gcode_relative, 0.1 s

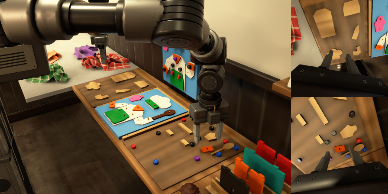R 554 -337 54, -1 0 -100, 99 -13 -1, 60. L 365 261 149, 0 0 -100, -28 -96 0, 41. Base. Camera 153 -964 607, 27 83 -48, 94 -34 -6

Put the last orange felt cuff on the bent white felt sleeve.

T1 G91 G1 X0.4 Y-0.2 Z-0.6 A0.1 B0.2 C0.1 S60.2
